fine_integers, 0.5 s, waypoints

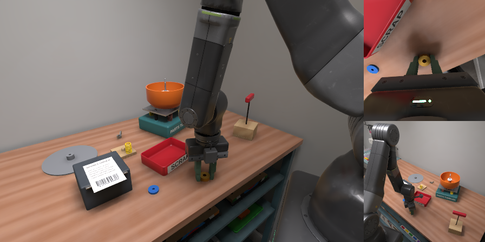R 380 -70 13, 0 0 -100, -71 -70 0, 30. Base. Camera 183 348 402, 50 -76 -42, -83 -56 0
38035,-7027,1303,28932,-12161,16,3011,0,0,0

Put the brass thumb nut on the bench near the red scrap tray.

38026,-6944,1344,28934,-12148,13,4493,0,6,-1
